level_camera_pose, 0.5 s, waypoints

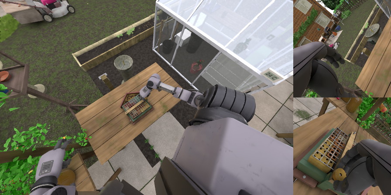R -8 838 324, 1 100 1, -78 1 -63, 23, tips 15 27 124, 22 66 125, 5 64 125, -11 40 63, -27 38 57. L -377 532 -71, -29 94 19, 18 24 -95, 72, tips 15 -4 124, 24 -90 126, 5 -90 125, -11 -40 66, -27 -38 59. Base. Head -60 69. Camera 954, 0 93 36, 100 0 0
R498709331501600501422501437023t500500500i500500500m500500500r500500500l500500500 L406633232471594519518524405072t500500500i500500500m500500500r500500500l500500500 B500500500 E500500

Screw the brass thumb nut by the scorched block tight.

R498709331500600500409500541008t502512497i500494498m500492497r500501495l500501497 L406633232471594518518524405072
